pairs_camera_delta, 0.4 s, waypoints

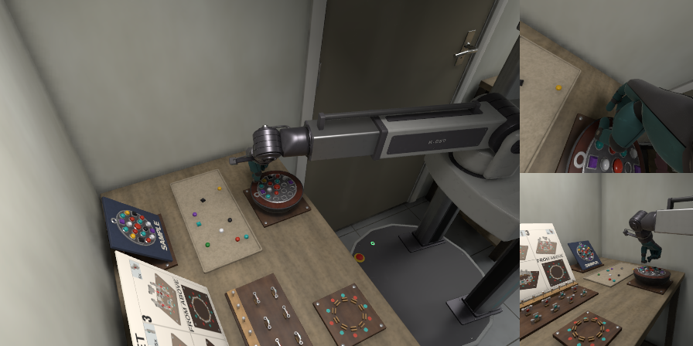R -17 7 1080, 1 74 67, -20 -65 73, 1, tips 18 33 104, 18 62 105, 7 35 85, -9 32 78, -18 32 69. Base. Camera 828, 0 -72 -69

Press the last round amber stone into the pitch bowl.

position x=-88 y=+17 z=+25 rotation rx=+1.3 ry=-0.4 rz=+0.4 thumb thumb_x=+0 thumb_y=+0 thumb_z=+0 index index_x=+0 index_y=+0 index_z=+0 middle middle_x=+0 middle_y=+0 middle_z=+0 ring ring_x=+0 ring_y=+0 ring_z=-1 little little_x=+0 little_y=+0 little_z=+1 | base forward=+0 left=+0 turn_left=+0.0
